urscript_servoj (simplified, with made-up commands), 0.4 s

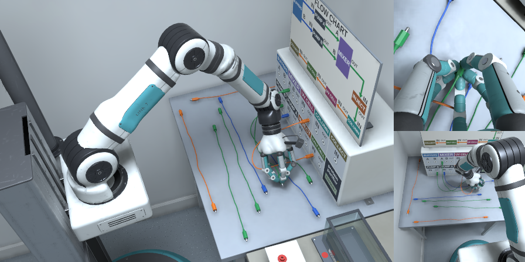R joints -12 52 95 139 -55 69, 586 -23 48, -8 -58 -81, -91 38 -18, 10, tips 0 -13 145, 17 -6 146, 7 10 144, -7 12 145, -13 -5 145. Torso joints 714. Camera 163 -771 1170, 16 68 -72, 94 -33 -10
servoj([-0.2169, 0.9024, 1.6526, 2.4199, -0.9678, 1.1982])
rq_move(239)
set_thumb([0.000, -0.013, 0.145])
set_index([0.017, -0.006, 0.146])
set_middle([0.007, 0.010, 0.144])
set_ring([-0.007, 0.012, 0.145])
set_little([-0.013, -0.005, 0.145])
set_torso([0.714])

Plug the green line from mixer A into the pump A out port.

servoj([-0.2612, 0.8689, 1.7166, 2.3279, -0.9582, 1.2536])
rq_move(255)
set_thumb([0.000, -0.010, 0.143])
set_index([0.007, -0.003, 0.141])
set_middle([0.004, 0.005, 0.141])
set_ring([-0.003, 0.004, 0.141])
set_little([-0.005, -0.001, 0.141])
